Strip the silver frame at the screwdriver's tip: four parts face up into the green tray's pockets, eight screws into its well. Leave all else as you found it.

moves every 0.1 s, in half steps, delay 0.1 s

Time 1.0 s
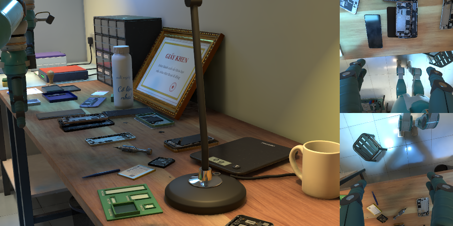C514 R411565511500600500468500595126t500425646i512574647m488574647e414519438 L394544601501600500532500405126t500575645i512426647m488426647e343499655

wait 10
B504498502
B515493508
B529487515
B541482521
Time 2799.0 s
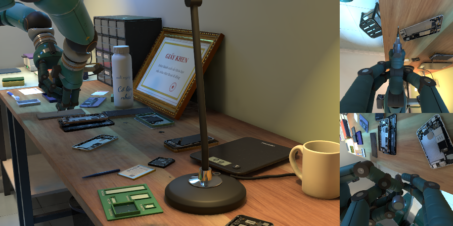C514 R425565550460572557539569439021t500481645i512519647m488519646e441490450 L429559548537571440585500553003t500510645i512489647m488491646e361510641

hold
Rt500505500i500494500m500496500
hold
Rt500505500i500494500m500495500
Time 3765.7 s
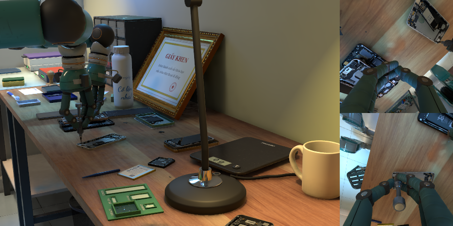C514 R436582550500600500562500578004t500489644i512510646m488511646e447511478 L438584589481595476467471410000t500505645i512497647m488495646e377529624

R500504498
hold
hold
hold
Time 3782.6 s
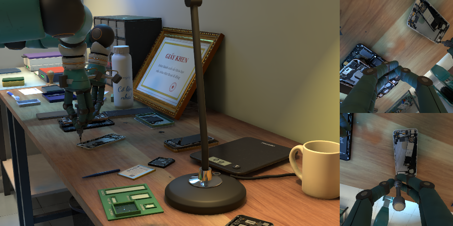C514 R435583551500600500583500444004t500489645i512510646m488511646e447508479 L438584589481595476467471410000t500505645i512497647m488495646e377529624

R499504496498396500500
R499504496498394500500
R499504496500396500500e501504496
R499504494500396500500
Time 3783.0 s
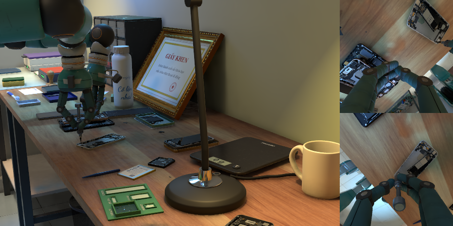C514 R435583551500600500599500516004t500489645i512510646m488511646e447508479 L438584589481595476467471410000t500505645i512497647m488495646e377529624

R499504494498396502500
R501504496498402502500e500504500
R502504498500438500500
R500504498500476500500
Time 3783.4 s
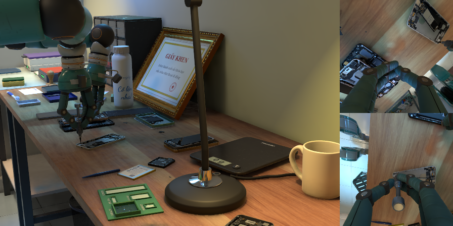C514 R435583550500600500569500572004t500489645i512510646m488511646e447509478 L438584589481595476467471410000t500505645i512497647m488495646e377529624

hold
hold
hold
hold
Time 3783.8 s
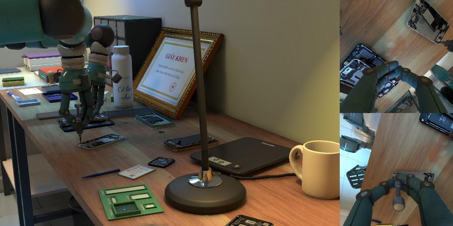C514 R435583550500600500561500579004t500489645i512510646m488511646e447509478 L438584589481595476467471410000t500505645i512497647m488495646e377529624

hold
hold
hold
R500504500498472500500
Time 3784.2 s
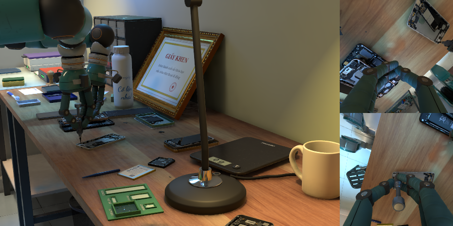C514 R435583550500600500561500579004t500489645i512510646m488511646e447509478 L438584589481595476467471410000t500505645i512497647m488495646e377529624

R502504498498440500500
R502504498500416500500e500500500
R502504498500402500500
R504504497498398500500
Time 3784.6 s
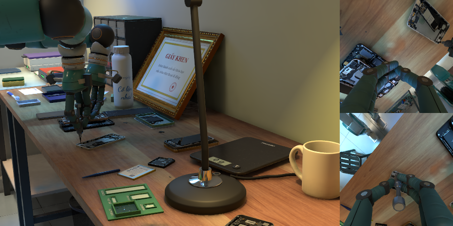C514 R436583550500600500509500600004t500489645i512510646m488511646e447509477 L438584589481595476467471410000t500505645i512497647m488495646e377529624

R504504499498396500500
R504504499498396500500e500500500
R502504500498396500500i500486494
R502504502498396500500
